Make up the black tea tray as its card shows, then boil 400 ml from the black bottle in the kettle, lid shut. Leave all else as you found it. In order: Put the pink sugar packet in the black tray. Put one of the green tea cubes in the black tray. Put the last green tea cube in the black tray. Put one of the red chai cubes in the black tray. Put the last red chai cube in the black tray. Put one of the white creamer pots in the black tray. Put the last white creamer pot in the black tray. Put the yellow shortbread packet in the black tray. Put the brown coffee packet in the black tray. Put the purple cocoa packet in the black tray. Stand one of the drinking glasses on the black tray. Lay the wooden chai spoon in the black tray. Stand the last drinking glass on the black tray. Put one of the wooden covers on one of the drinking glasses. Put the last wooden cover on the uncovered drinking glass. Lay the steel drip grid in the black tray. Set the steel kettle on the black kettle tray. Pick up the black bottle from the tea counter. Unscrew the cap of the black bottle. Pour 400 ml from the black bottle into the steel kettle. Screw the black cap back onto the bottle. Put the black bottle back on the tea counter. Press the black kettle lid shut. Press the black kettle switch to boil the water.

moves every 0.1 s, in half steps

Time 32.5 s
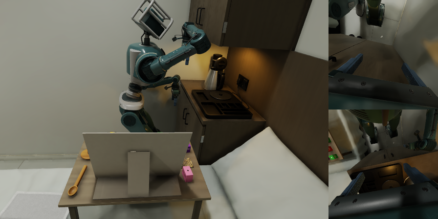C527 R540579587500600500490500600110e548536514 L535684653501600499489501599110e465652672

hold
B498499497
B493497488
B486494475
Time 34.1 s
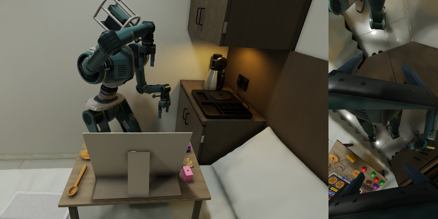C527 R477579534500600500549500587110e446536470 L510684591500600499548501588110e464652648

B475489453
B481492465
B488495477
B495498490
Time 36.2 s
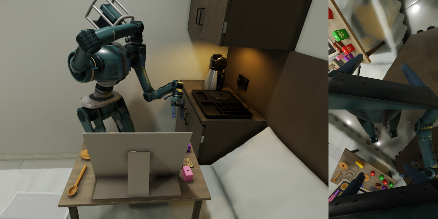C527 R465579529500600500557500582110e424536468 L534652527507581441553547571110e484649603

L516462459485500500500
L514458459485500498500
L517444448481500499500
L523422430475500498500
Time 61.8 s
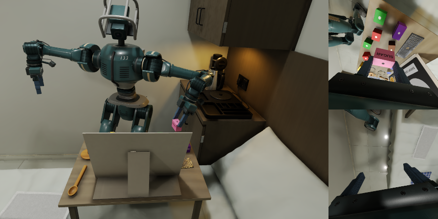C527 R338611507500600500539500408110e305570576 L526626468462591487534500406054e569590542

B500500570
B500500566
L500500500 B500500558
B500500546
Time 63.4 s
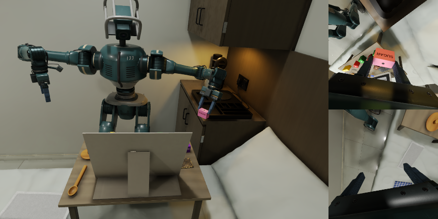C527 R356611487500600500558500419110e309570543 L565622498472591470574500433054e570595584

L608484548499454498500e482520540
L598486543502456499500e487510528
L575490532502466499500
L551494522500476500500
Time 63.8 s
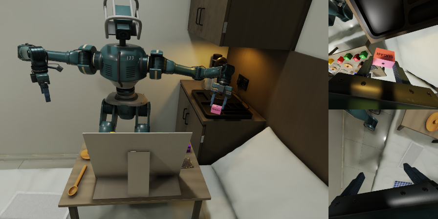C527 R356611487500600500558500419110e308570543 L584620506482591463590501456054e567598590

L542496520499480498500
L547496521499480498500
L565494528501472498500e496504507
L589494539502462499500e497502505
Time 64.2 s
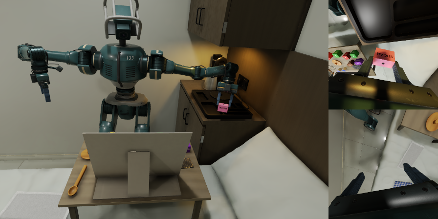C527 R356611487500600500558500419110e308570543 L596619512489591461596500473054e566598592

L608494548500456500500e499498504
L614498555500456500500e501494502
L606502551499462498500e505492495
L589506541501468498500
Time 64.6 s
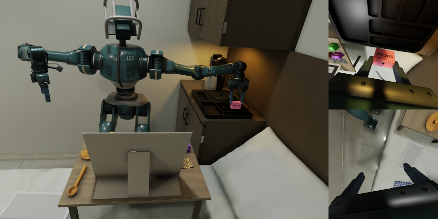C527 R356611487500600500558500419110e309570543 L616618521499591459600501500054e566597592

L559512528501480498500
L533516516501488498500
L514512505
hold
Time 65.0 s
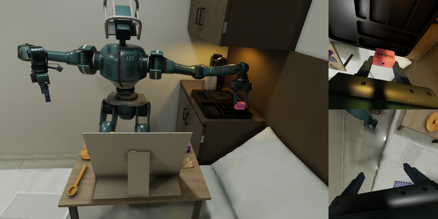C527 R356611487500600500558500419110e308570543 L625621525504591460599500510054e567596592

hold
hold
hold
L498506499
L498512499
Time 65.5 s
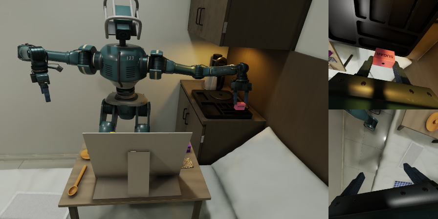C527 R356611487500600500558500419110e309570543 L624622525504591460599500510054e567596592

L497524497
L497534497
L498536499
L498530501e495514503
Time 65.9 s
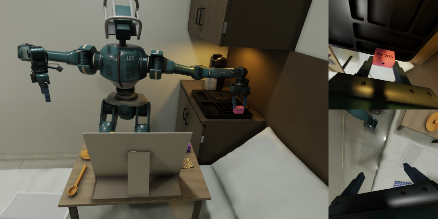C527 R356611487500600500558500419110e309570543 L624628525504591460599500510054e566597593

L498526501e494516502
L500524500
L500520500
L501514502
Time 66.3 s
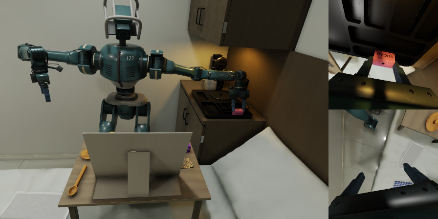C527 R356611487500600500558500419110e308570543 L624633525504591460599500510054e565600593

L500506500
L500502500
hold
hold
L500500500500498500508
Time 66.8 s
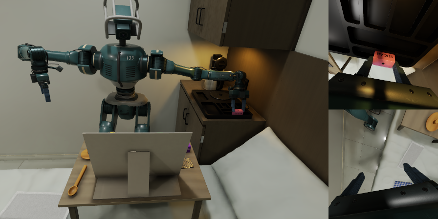C527 R356611487500600500558500419110e308570543 L624634525504591460599500510054e565600594

hold
L500500500500500500500
hold
L500492500
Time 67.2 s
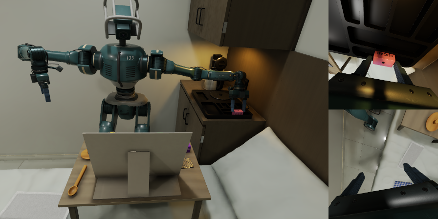C527 R356611487500600500558500419110e308570543 L624634525504591460599500511062e565600594

L500480500
L496468499500502500500
L490460494500504500500
L471468485504514501500
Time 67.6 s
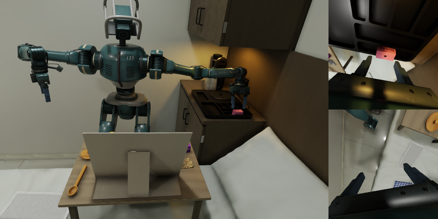C527 R356611487500600500558500419110e308570543 L622627524504591460600500508062e565598593

L445484473508526500500e503498495
L417498460510540499500e504500493
L396502449512550499500e506496490
L384506444515558496492e510488483
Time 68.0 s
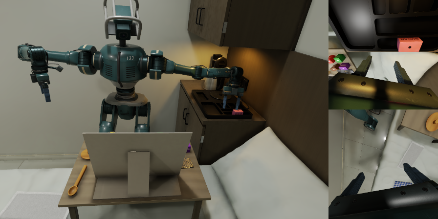C527 R356611487500600500558500419110e309570543 L604626515494595468598499478062e566597592

L381510442515562494500e514486474
L391514448515558494500e516484467
L410514457511548495500
L432512468509536496500
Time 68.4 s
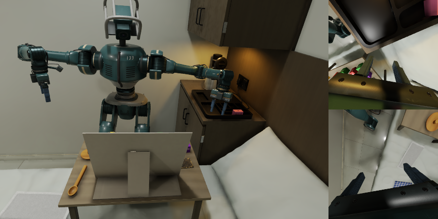C527 R356611487500600500558500419110e309570543 L582629504489598481582498442054e569593586

L455508479506524498500
L460508480504522499500
L447512472505530497500
L426518462508540492500
